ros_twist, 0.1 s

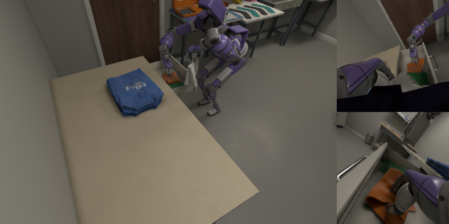R 572 2 688, 3 16 -99, 21 96 17, 36, tips 15 20 124, 21 71 125, 3 71 125, -13 69 121. L 590 335 1013, 0 0 -100, -50 87 0, 4, tips 14 -41 123, 20 -60 125, 5 -60 125, -13 -55 122. Base. Camera 1278 1221 1697, -34 -59 -73, -88 48 2

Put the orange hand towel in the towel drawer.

right_twist: {linear: {x: -0.003, y: -0.015, z: 0.006}, angular: {x: 0.00, y: 0.00, z: 0.00}}
right_gripper: {position: 0.053}
right_thumb: {thumb_x: 0.000, thumb_y: -0.043, thumb_z: -0.001}
right_index: {index_x: 0.000, index_y: 0.041, index_z: -0.002}
right_middle: {middle_x: 0.007, middle_y: 0.045, middle_z: -0.001}
right_ring: {ring_x: 0.000, ring_y: 0.041, ring_z: 0.001}
left_twist: {linear: {x: 0.000, y: 0.000, z: 0.000}, angular: {x: 0.00, y: 0.00, z: 0.00}}
left_gripper: {position: 0.000}
left_thumb: {thumb_x: 0.000, thumb_y: 0.000, thumb_z: 0.000}
left_index: {index_x: 0.000, index_y: 0.000, index_z: 0.000}
left_middle: {middle_x: 0.000, middle_y: 0.000, middle_z: 0.000}
left_ring: {ring_x: 0.000, ring_y: 0.000, ring_z: 0.000}
cmd_vel: {linear: {x: 0.000, y: 0.000}, angular: {z: 0.00}}
